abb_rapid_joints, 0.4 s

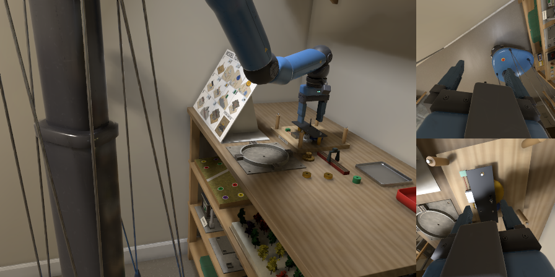R joints 22 31 66 0 -96 -63, 577 -422 950, 0 0 -100, 65 -76 0, 66. L joints 38 -3 116 0 -114 -38, 338 416 974, 0 0 -100, 0 -100 0, 94. Torso joints 802. Base. Camera -678 -551 1367, 85 36 -39, 40 -92 4
T_ROB_R: MoveAbsJ [22.5,30.7,65.9,-0.1,-96.4,-62.8], vmax, fine, tool0;
T_ROB_R: g_MoveTo 66.0;
T_ROB_L: MoveAbsJ [37.8,-2.5,116.5,-0.1,-113.9,-37.9], vmax, fine, tool0;
T_ROB_L: g_MoveTo 94.0;
Set_torso [802.5];
Set_base [0.0,0.0,0.0];

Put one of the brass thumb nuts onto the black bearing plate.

T_ROB_R: MoveAbsJ [24.7,27.6,76.9,-0.1,-104.2,-61.6], vmax, fine, tool0;
T_ROB_L: MoveAbsJ [37.9,-2.6,116.6,-0.1,-113.9,-37.9], vmax, fine, tool0;
Set_base [-0.1,0.0,0.0];
